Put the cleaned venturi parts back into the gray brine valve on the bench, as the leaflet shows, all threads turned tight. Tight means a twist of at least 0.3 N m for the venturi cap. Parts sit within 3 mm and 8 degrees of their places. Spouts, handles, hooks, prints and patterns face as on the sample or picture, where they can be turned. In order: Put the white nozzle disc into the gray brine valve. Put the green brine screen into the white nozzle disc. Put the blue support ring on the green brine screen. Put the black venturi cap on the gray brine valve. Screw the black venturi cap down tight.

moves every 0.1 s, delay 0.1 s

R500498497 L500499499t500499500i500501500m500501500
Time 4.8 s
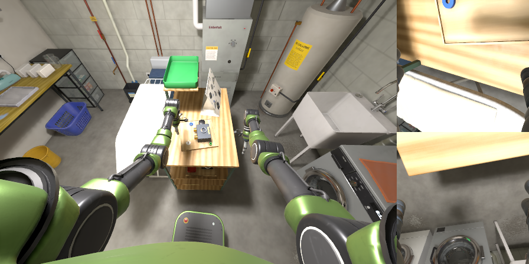C555 R579706372500600500510500599126t500425646i512574647m488574647e568620309 L462694408505588547491548413126t500575645i512426647m488426647e453631311

R500498501502500500500 L502500496500499499500t500491500i500509500m500509500
R501497506506500499500 L506501492500498497500t500488500i500512500m500512500
R503493517513500498500 L513504483500497494500t500489500i500511500m500511500
R505487527521500496500 L520506474500496491500t500489500i500511500m500511500
R506477534529500495500 L526507464500494488500t500489500i500511500m500511500
R505467535534499495500 L529506457499493486500t500489500i500511500m500511500
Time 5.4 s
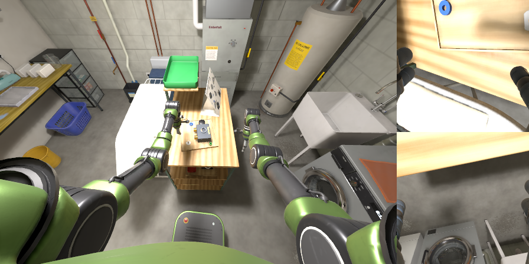C555 R580704378502599513510487599126t500425646i512574647m488574647e567625305 L467695404509588547497548412105t500562646i512440647m488440647e453635306

R504456531536499494500 L531504452499493485500t500489500i500511500m500511500
R504447524536499494500 L531502449498494485500t500489500i500510500m500510500
R502440515534500494500 L530500448497495485500
R501435507533500495500 L528497448496495485500t500498500i500502500m500502500
R500435499530500495500 L525495450496496486500t500493499i500506499m500506499
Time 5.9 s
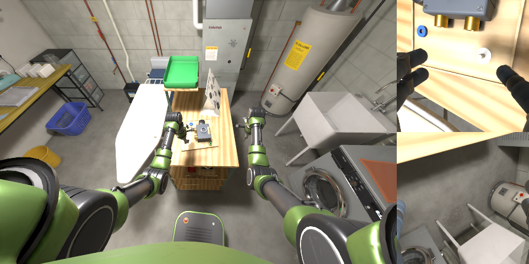C555 R582685393509579560506439579126t500425646i512574647m488574647e564640288 L480697384522585547516545412073t500545646i512455647m488455647e452647287

R499437493527500495500 L521493453496497488500t500482497i500514498m500514498
R498448490521500496500 L516493462497498490500t500494500i500505500m500505500
R498462491515500498500 L511494472498499493500t500505500i500497500m500497500
R499478494509500499500 L506496483t500511501
L503498492499500498500
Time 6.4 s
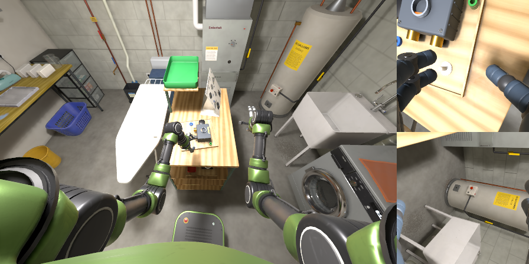C554 R582661392513553584502415553126t500425646i512574647m488574647e562648274 L489695367534583545527537411054t500534645i512464646m488464646e450653272

hold
hold
hold
hold
hold
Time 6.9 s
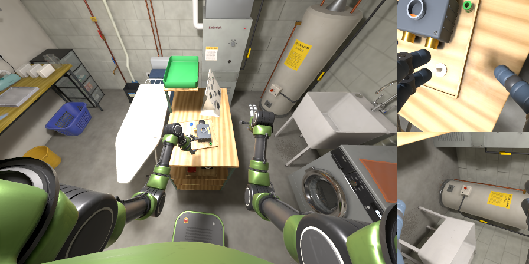C555 R582657391514548587501413549126t500425646i512574647m488574647e562648272 L490694364536583544528535411069t500544645i512458646m488458646e450653270

L499499498
R499498498 L499499498
L499499498
hold
hold
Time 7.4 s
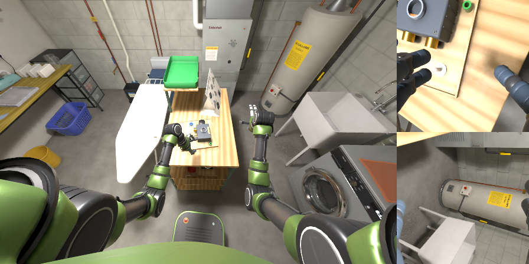C554 R582657391514548587501413549126t500425646i512574647m488574647e562648273 L490694364536583544528535411069t500544645i512458646m488458646e450653270

B501500500
B507499500
B517498500
B528498500
B537497500
